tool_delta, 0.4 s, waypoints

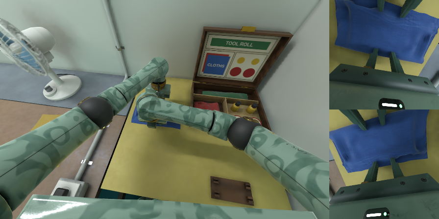R -41 530 305, 4 96 27, 99 0 -14, 36. L -32 531 408, -2 99 -15, -99 0 14, 34. Base. Head 3 54. Camera 1329, 0 81 58, 100 0 0

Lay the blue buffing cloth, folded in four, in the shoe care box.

R499500506500500500497 L500500506 B500500500 E501500
